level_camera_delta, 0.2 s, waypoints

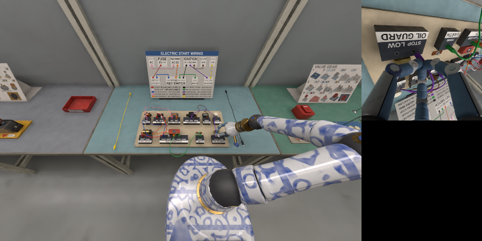R 239 691 380, -53 83 20, -78 -56 28, 0, tips 0 -7 147, 6 7 144, -7 5 144. Base. Head 0 55. Camera 770, 0 82 57, 100 0 0

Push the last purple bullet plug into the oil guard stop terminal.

R507502495498500495499t500501499i490494494m512495493 B500500500
